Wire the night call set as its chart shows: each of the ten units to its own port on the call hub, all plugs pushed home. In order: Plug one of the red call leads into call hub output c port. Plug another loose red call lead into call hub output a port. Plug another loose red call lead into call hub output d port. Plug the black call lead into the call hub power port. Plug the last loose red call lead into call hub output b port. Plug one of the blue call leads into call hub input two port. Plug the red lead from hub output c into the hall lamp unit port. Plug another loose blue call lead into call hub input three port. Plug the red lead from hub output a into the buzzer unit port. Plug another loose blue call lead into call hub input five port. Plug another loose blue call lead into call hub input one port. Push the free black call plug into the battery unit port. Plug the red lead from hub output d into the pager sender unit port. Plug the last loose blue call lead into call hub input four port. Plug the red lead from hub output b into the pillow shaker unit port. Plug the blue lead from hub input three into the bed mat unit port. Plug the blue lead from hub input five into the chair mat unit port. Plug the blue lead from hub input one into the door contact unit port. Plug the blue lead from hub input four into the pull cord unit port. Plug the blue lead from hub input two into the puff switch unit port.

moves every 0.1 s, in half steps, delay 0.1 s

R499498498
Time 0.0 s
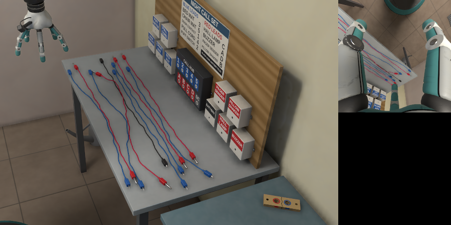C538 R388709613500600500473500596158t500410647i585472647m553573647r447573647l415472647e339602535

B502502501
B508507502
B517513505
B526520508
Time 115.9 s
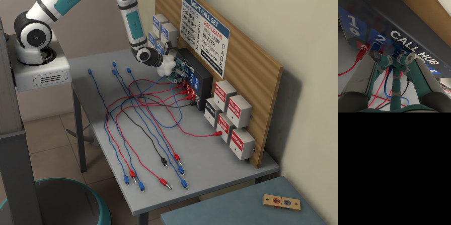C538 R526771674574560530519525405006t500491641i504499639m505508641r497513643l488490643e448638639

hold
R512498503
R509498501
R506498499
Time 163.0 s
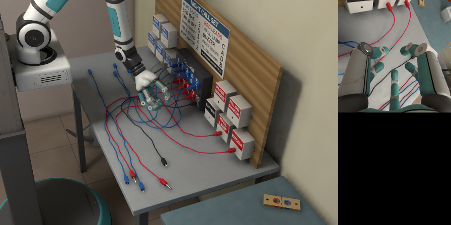C538 R503767603557570456424523439050t500467646i531490646m519527646r481526647l469490647e442626623

R505522395499538503500
R506526397500538500500
R506528404500536500500
R508532414500534500500
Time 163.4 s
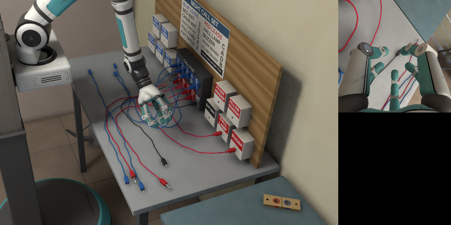C538 R504773581542570443410523462050t500467646i531490646m519527646r481526647l469490647e450632613

R508534433498528501500
R506534454498520501500
R500520476500512500500
hold
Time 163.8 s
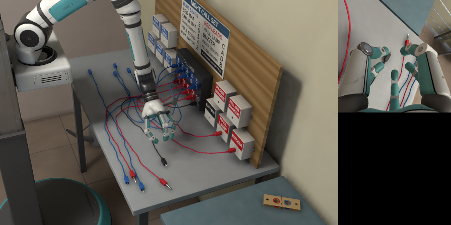C538 R505781567530571436404521480050t500467646i531490646m519527646r481526647l469490647e455639608

hold
R498498501
hold
hold
R500498500
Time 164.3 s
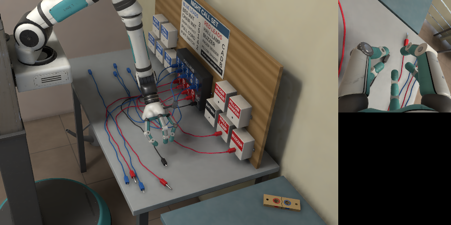C538 R505781567529571435404522481050t500467646i531490646m519527646r481526647l469490647e456639608

R501498502
hold
hold
hold
R502514490
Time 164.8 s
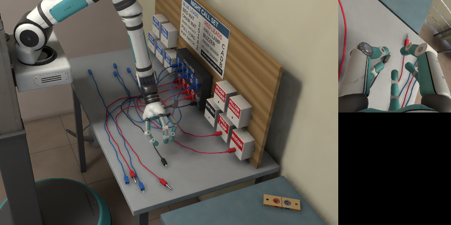C538 R505781568529571435404522481050t500467646i531490646m519527646r481526647l469490647e456639608

R507530480
R508544473500502500500
R510550474
R506552484
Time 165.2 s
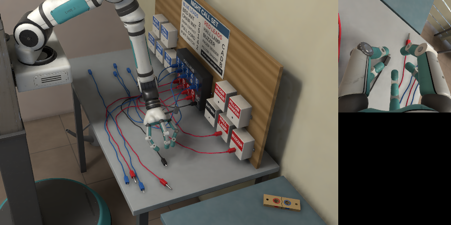C538 R507788563528571435404522482050t500467646i531490646m519527646r481526647l469490647e461647605

R499546494
R497534499
R498522501t500501500i499501500m499499500r501498500l502501500
R497512503t500505500i496502500m497496500r503496500l505502500
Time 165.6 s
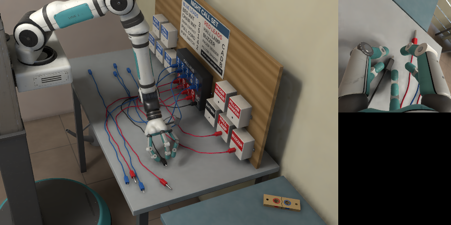C538 R508797562528571435404522482050t500467646i531490646m519527646r481526647l469490647e464655604

R497506503t500508500i493503500m495493500r505493500l508503500
R497504503t500511500i490503500m494491500r506491500l509504500
R497502503t500511500i489503500m493490500r506490500l510504500
R496500502i489503500m494492500r503495500l505502500
